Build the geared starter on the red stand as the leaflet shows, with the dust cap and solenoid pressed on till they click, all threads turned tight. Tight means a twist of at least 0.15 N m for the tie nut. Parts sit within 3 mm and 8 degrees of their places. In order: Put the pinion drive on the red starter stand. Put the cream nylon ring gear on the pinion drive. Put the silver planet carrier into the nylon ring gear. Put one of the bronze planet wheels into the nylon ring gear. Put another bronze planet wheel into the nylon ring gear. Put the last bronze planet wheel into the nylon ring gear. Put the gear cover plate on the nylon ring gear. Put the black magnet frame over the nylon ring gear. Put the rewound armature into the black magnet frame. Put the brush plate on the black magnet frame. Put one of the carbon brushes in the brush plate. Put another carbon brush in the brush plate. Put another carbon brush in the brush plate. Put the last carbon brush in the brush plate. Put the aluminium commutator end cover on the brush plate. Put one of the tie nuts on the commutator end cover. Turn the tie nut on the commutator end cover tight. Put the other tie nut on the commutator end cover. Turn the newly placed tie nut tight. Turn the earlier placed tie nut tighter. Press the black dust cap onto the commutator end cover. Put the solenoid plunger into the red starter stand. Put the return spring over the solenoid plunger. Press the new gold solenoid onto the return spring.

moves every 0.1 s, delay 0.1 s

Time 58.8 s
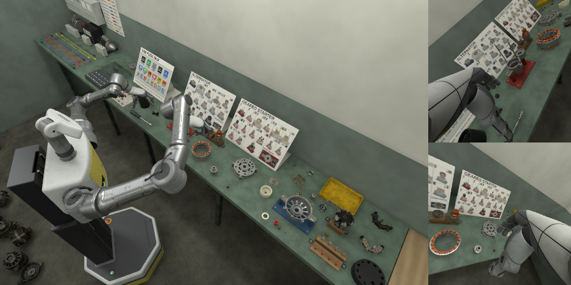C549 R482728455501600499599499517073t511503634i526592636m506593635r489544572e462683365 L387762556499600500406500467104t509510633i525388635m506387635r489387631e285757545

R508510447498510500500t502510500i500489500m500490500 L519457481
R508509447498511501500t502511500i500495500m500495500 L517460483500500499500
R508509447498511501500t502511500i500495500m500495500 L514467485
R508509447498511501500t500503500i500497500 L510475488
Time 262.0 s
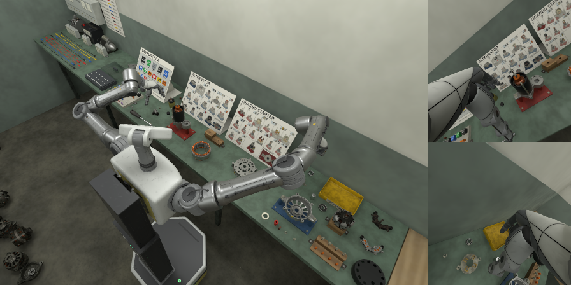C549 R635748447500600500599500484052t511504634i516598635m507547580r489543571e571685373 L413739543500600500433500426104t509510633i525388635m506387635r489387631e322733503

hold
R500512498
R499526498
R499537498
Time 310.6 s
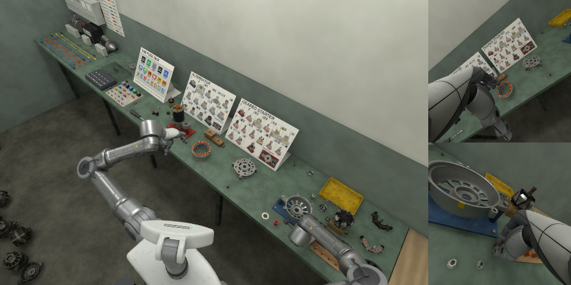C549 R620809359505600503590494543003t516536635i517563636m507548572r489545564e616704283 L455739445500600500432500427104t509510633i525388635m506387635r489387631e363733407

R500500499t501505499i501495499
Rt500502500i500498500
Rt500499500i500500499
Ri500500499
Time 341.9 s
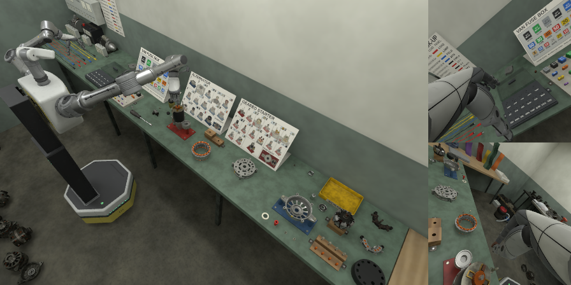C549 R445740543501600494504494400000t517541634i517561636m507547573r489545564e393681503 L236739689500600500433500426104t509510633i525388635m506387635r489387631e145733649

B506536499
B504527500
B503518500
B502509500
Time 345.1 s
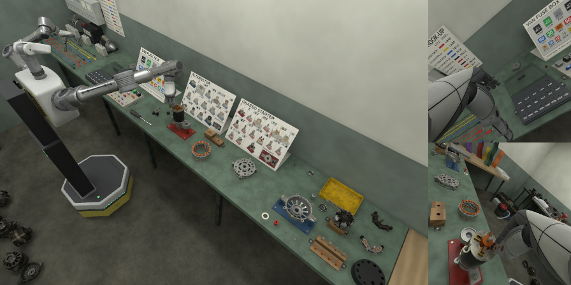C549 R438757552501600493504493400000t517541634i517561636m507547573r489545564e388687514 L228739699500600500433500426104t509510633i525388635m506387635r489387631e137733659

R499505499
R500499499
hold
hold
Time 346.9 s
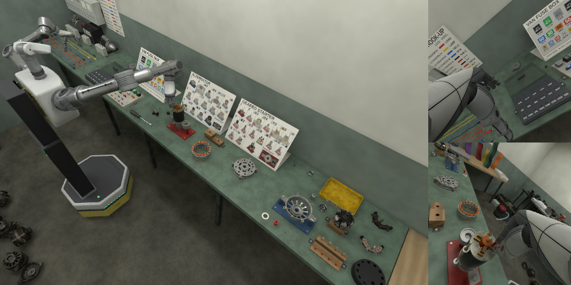C549 R438757552501600491504491400000t517541634i517561636m507547573r489545564e388688516 L228739698500600500433500426104t509510633i525388635m506387635r489387631e137733659

R500504499
R499504499500500501500
R499503499
R499503499
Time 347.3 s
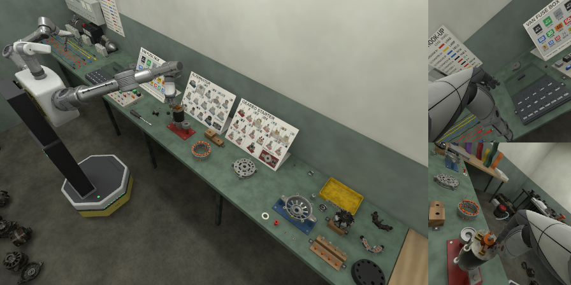C549 R438759552500600491504491401000t517541634i517561636m507547573r489545564e388688516 L228739699500600500433500426104t509510633i525388635m506387635r489387631e137733659

R499502499
hold
hold
Rt500504499i500496499
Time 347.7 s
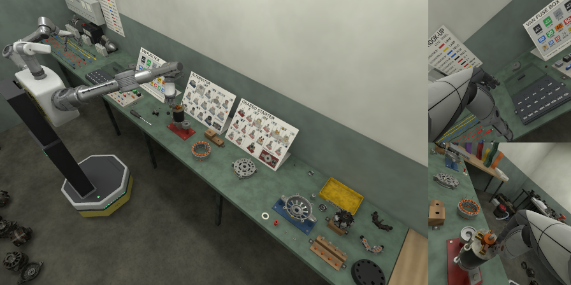C549 R438759552500600491504491401000t517541634i517561636m507547573r489545564e388689516 L228739699500600500433500426104t509510633i525388635m506387635r489387631e137733659

Rt500501500i500499500
Rt500499500i500501500
hold
Rt500499500i500501500
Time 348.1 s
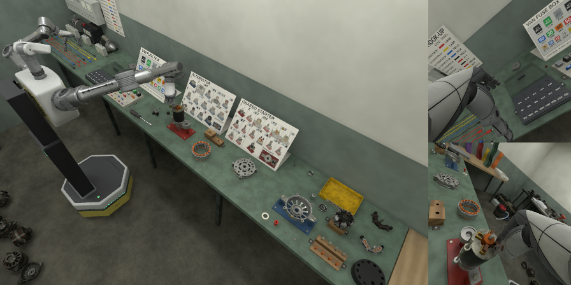C549 R438759552500600491504491401000t517540635i517562636m507547573r489545564e388689516 L228739699500600500433500426104t509510633i525388635m506387635r489387631e137733659

Rt500499500i500501500
Rt499496500i499504500
Ri499504499
Ri500503500m500500501r500500501
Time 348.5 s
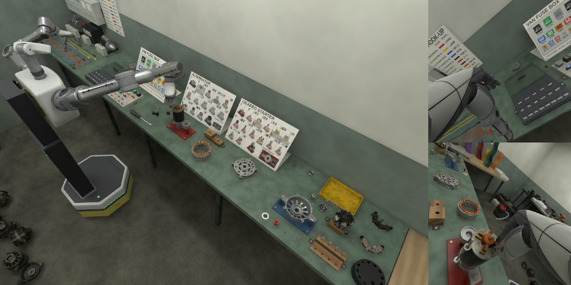C549 R438759552500600491504491401003t516537635i517565636m507547573r489545564e388689516 L228739699500600500433500426104t509510633i525388635m506387635r489387631e137733659

Ri500501500m500499503r500499504
Ri500499500m500498504r500499505
Rm500499504r500499505
hold
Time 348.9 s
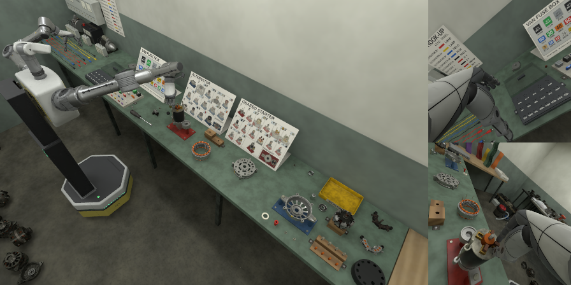C549 R438759552500600491504491401004t516536635i517566636m507546576r489544569e388689516 L228739699500600500433500426104t509510633i525388635m506387635r489387631e137733659

Rm499500502
Rm499501502r500500501
R500493499
R500480499m500501502
R499466499501499500500
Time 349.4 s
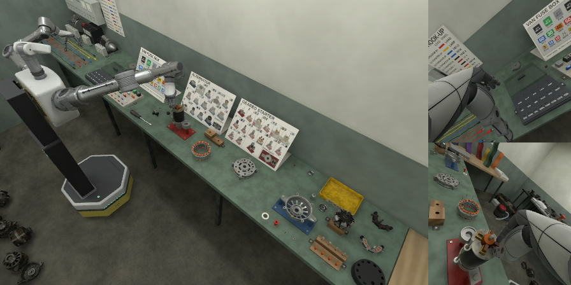C549 R438758552500600491504491401004t516536635i517566636m506546579r489543571e388688516 L228739699500600500433500426104t509510633i525388635m506387635r489387631e137733659

R498457500501497500500
R497460502500493500500
R496475506500487500500
R496490508501482500500t500497500i500503500
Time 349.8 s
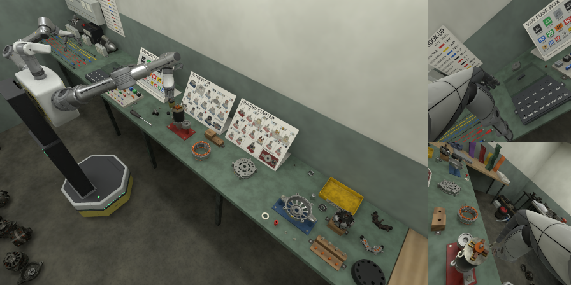C549 R438742553501600492509492401004t516536635i517565636m507547580r489543571e385682514 L228739698500600500433500426104t509510633i525388635m506387635r489387631e137733659

R497499508501481500500t499495500i499505500
R497503508501481500500
R496505508501481500500
R495506508501481500500i500501500e497497492
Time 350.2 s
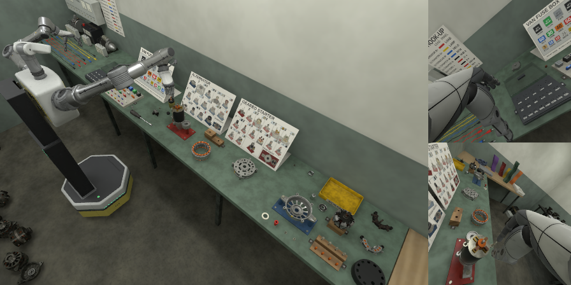C549 R436741558503600494540493409011t515531635i516569635m507547581r489543571e384680509 L228739699500600500433500426104t509510633i525388635m506387635r489387631e137733659

R496507507501481501500e498498492
R496507508501481501500e499500491
R496508508502481500500e499501490
R496508508502481501500
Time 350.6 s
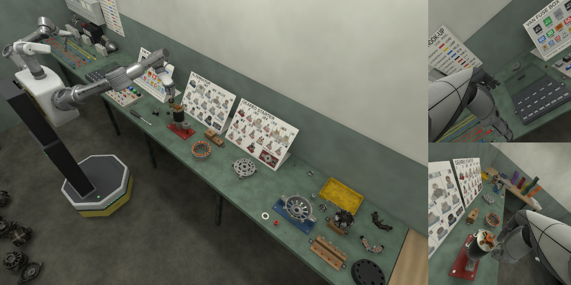C549 R435744562503600496565495424011t515531635i517570635m507547581r489543571e383679504 L228739699500600500433500426104t509510633i525388635m506387635r489387631e137733659

R496507507501481501500
R496508508501481501500
R496508508501481501500
R496508508501481501500
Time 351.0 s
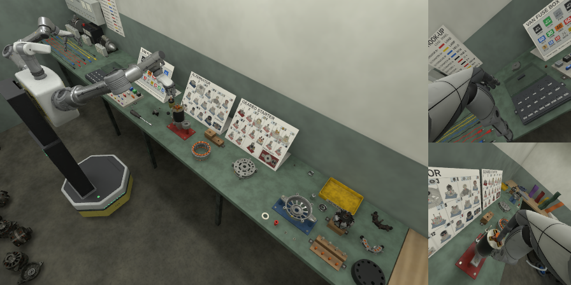C549 R433748566503600498584497447011t515531635i517570635m507547581r489543571e382681499 L228739699500600500433500426104t509510633i525388635m506387635r489387631e137733659

R497508508502481501500
R496508508502481501500
R496507507501481501500
R497507507501482501500
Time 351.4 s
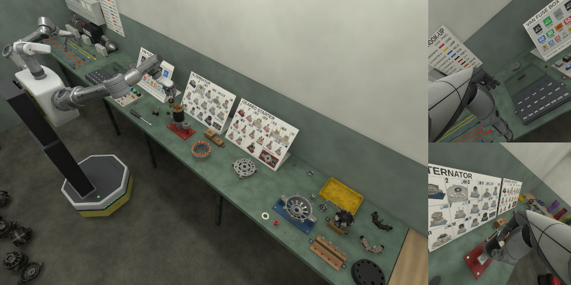C549 R432752570502600499595498470011t515531635i517570635m507547581r489543571e382682496 L228739699500600500433500426104t509510633i525388635m506387635r489387631e137733659

R497507507501484501500
R497506506501487501500
R498504504501490500500
R498502502501493500500
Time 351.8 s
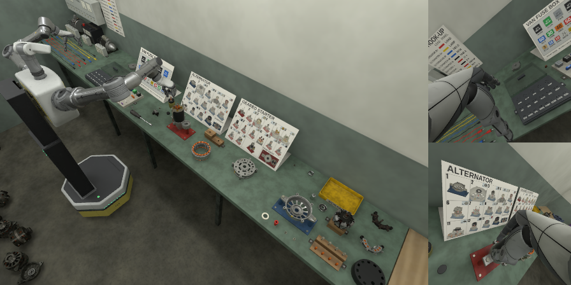C549 R431755574500600500600500496011t515531635i517570635m507547581r489543571e382685492 L228739699500600500433500426104t509510633i525388635m506387635r489387631e137733659

hold
hold
hold
B500501500
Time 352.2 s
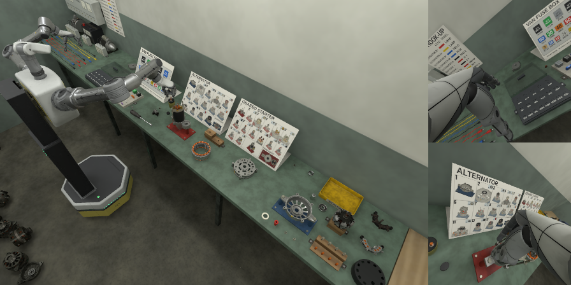C549 R430755574500600500600500500011t515531635i517570635m507547581r489543571e382685491 L228739699500600500433500426104t509510633i525388635m506387635r489387631e137733659

B500505500
B501512500
B501519500
B501525500
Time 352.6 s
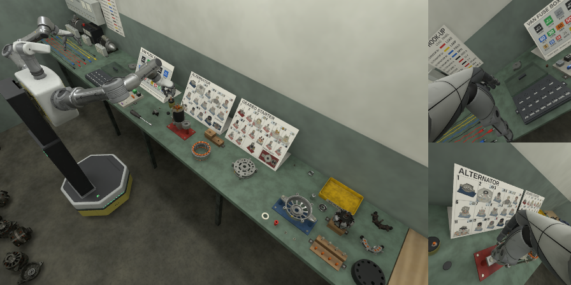C549 R429756576500600501600500500011t515531635i517570635m507547581r489543571e380685493 L226738700500600501433500426104t509510633i525388635m506387635r489387631e135733661

B502532500
R498498500 B502538501
B502543501
B503548500
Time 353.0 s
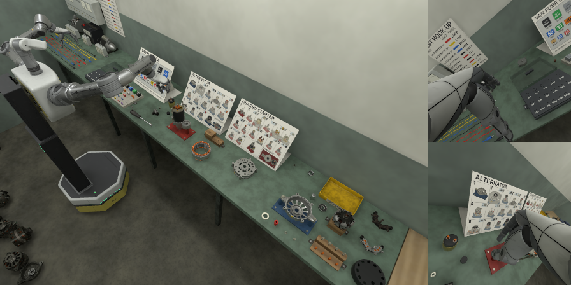C549 R418756587500600501600500500011t515531635i517570635m507547581r489543571e371685503 L215738711500600500433500426104t509510633i525388635m506387635r489387631e125733671

B503553500
B503557501
B503561501
B503564500
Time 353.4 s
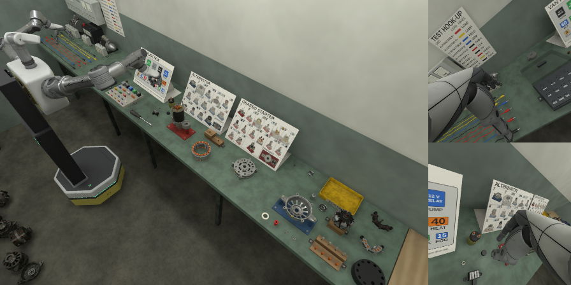C549 R401756605500600501600500500011t515531635i517570635m507547581r489543571e355685519 L198738728500600500433500426104t509510633i525388635m506387635r489387631e109732687

B504567500
B504569501
B504571501
B503571500
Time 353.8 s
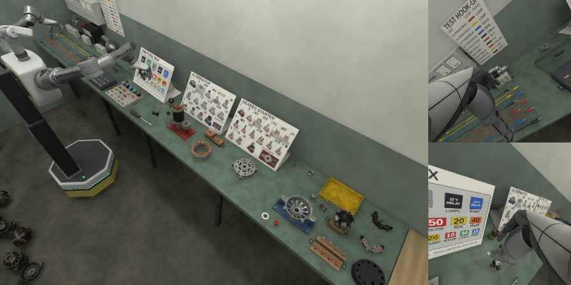C549 R379756626500600501600500500011t515531635i517570635m507547581r489543571e334685540 L177739750500600500433500425104t509510633i525388635m506387635r489387631e088733707

B504572500
B504571501
B504570501
B503569501
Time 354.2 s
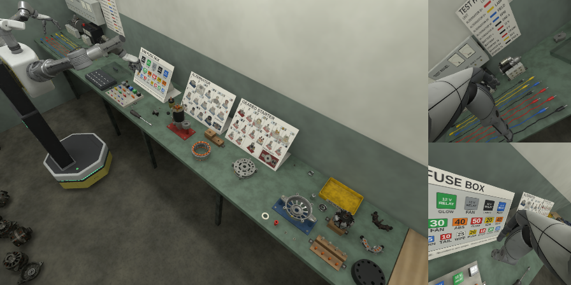C549 R357755649500600500600500501011t515531635i517570635m507547581r489543571e312685563 L154739772500600500433500425104t509510633i525388635m506387635r489387631e065733730

B503567500
B503563500
B503559501
B503556501
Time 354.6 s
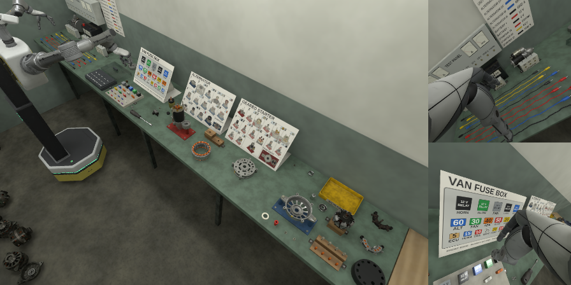C549 R336755670500600500600500501011t515531635i517570635m507547581r489543571e291685583 L132739793500600500434500425104t509510633i525388635m506387635r489387631e044733750

B503551500
B503546500
B502541501
B502535500
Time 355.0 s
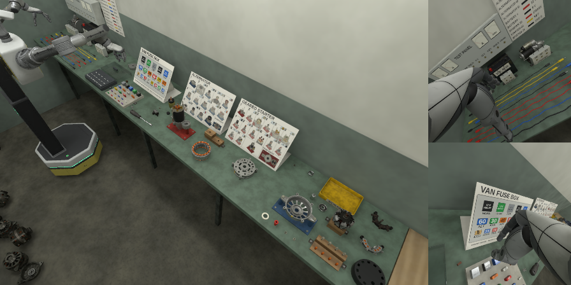C549 R320755685500600500600500501011t515531635i517570635m507547581r489543571e274685600 L117739808500600500434500425104t509510633i525388635m506387635r489387631e027733766

B502529500
B501522500
B500516500
B500510500
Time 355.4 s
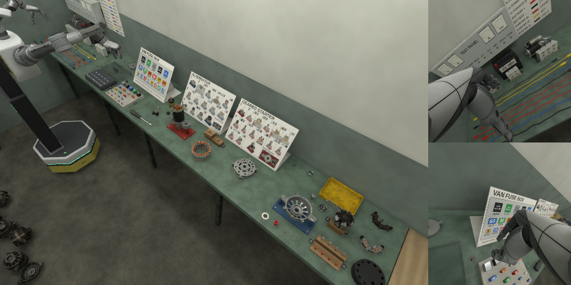C549 R311755694500600500600500501011t515531635i517570635m507547581r489543571e264685610 L108739817500600500434500425104t509510633i525388635m506387635r489387631e017732776

hold
hold
hold
hold
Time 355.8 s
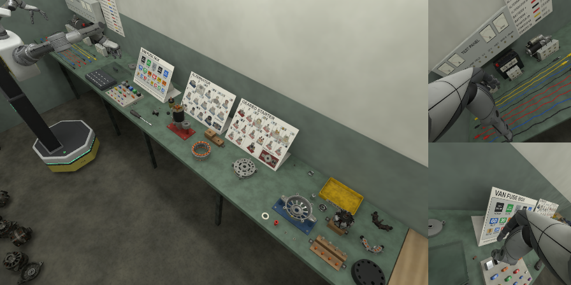C549 R311756694500600500600500501011t515531635i517570635m507547581r489543571e263685611 L107739817500600500434500425104t509510633i525388635m506387635r489387631e016732777

hold
R501512496503503500500
R505527492507506500500
R508539488510509500500
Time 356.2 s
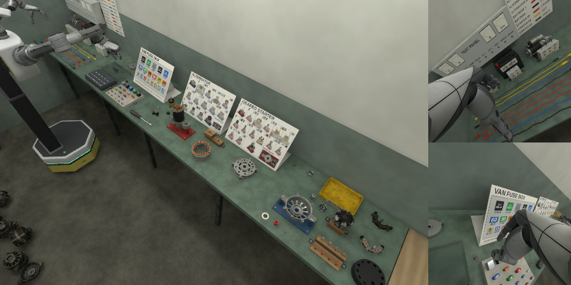C549 R311759694500600504600500498011t515531635i517570635m507547581r489543571e263686611 L107739817500600500434500425104t509510633i525388635m506387635r489387631e016733777

R508547488510509499500
R505552491508507499500
R502553495505504499500e509513513
R500550497e510512519
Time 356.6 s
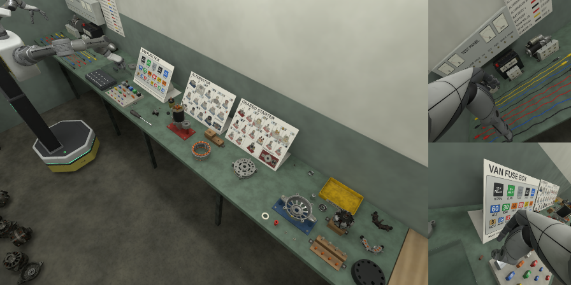C549 R315781690502599516599500486011t515531635i517570635m507547581r489543571e266692609 L107738817500600500434500425104t509510633i525388635m506387635r489387631e016733777

R499546499
R499538499
R499527499
R499513499
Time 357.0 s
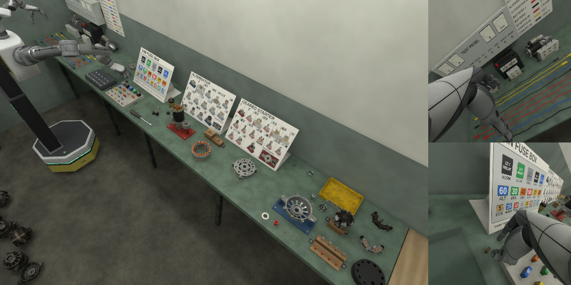C549 R315801690502599517599500486011t515531635i517570635m507547581r489543571e270699618 L108739817500600500434500425104t509510633i525388635m506387635r489387631e016733777

R499503499
hold
hold
R501506505
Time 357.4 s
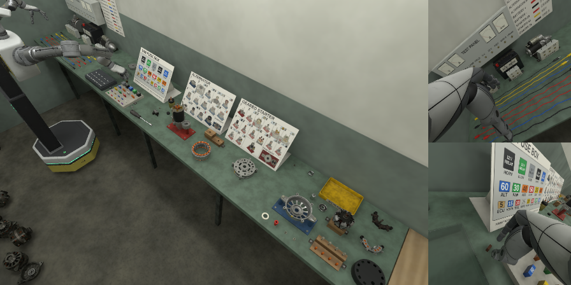C549 R315802690503599517599500486011t515531635i517570635m507547581r489543571e270700618 L107739817500600500434500425104t509510633i525388635m506387635r489387631e016733777

R502513510500499501500
R501516508
R500514503
R499507499
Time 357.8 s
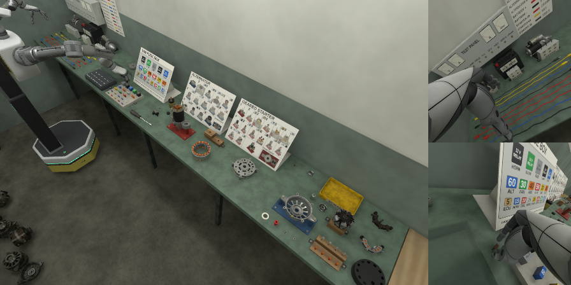C549 R315808693501599516599501487011t515531635i517570635m507547581r489543571e272702623 L108739817500600500434500425104t509510633i525388635m506387635r489387631e016733777

R499501498
hold
Rt501503500i500498500
Rt501506500i500495500
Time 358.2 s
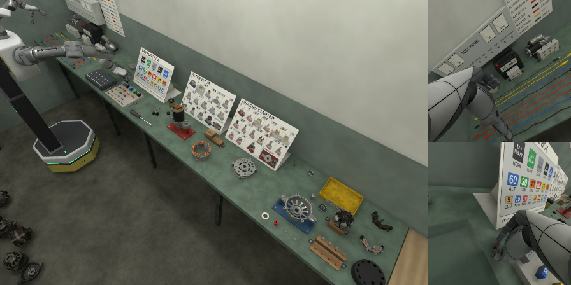C549 R315809693502599517599501487011t515531635i517569635m507547581r489543571e272703623 L107739817500600500434500425104t509510633i525388635m506387635r489387631e016733777

Rt501506500
Rt501505500i501495500
Rt501505500i501495500
Rt500503499i500496499m500500499
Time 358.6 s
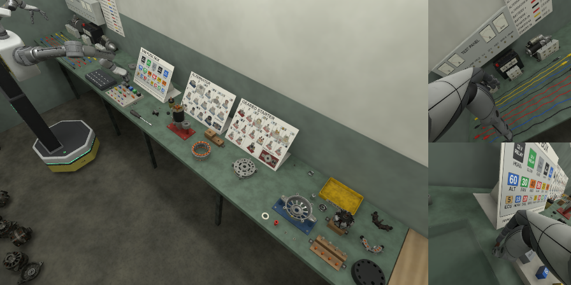C549 R315809693502599517599501487004t516537635i517565636m507547580r489543571e272703623 L107739817500600500434500425104t509510633i525388635m506387635r489387631e016733777

Rt500506498i500494498m500500497r500500497
Rm500500496
Rt501509498i501493498r500500497
Rt501508498m500500497r500500497
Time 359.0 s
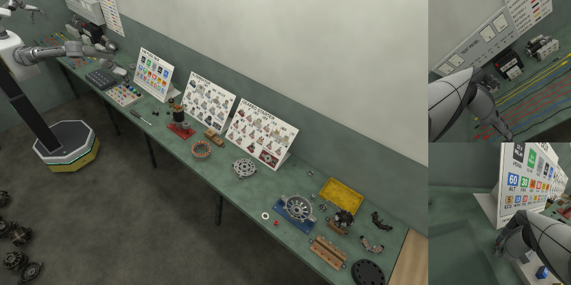C549 R315809693502599517599501487002t516537635i517564636m507547577r489543568e272703623 L107739817500600500434500425104t509510633i525388635m506387635r489387631e016733777

Rt501508498m500500497r500500497
hold
Rt501507498m500500497r500501498
R499497500
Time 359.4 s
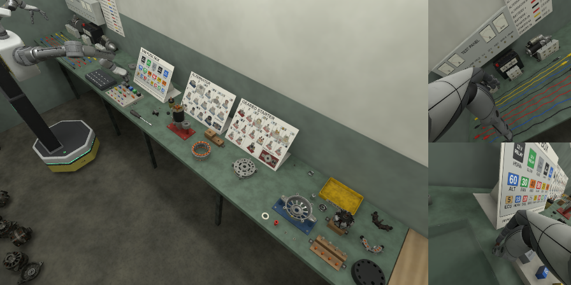C549 R315809693502599517599501487002t516538635i517564636m507547574r489543565e272703623 L107739817500600500434500425104t509510633i525388635m506387635r489387631e016733777

R499487500
R500475499e496488494
R500464501500501500500e494483492
R501458505500502500500
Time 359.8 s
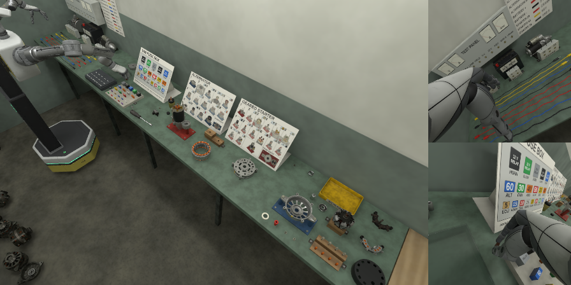C549 R315802693502599517599500486002t516538635i517564636m507547572r489544564e271701621 L108739817500600500434500425104t509510633i525388635m506387635r489387631e016733777

R505460515500506499500
R511466526500510499500
R514480538499513499500
R516492543499515499500
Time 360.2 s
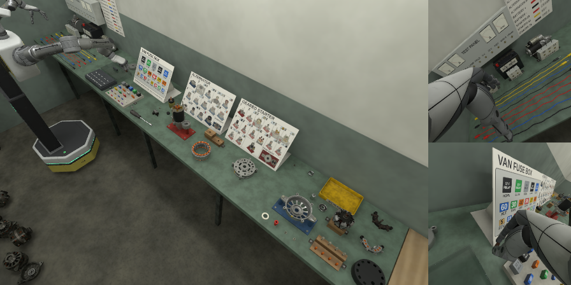C549 R319786702505598517597499475002t516538635i517564636m507547572r489544564e270695624 L107738817500600500434500425104t509510633i525388635m506387635r489387631e016732777

R517500545499516499500e503508564
R517504544499516498500
R516511542500515497500
R514520538500514498500
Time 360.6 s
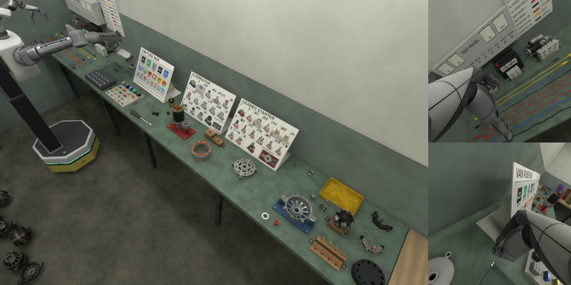C549 R327787722510599513588498453002t516538635i517564636m507547572r489544564e272698650 L108739817500600500434500425104t509510633i525388635m506387635r489387631e016733777

R511529528500510498500
R508535518500506498500
R504533507500503498500
R501527501
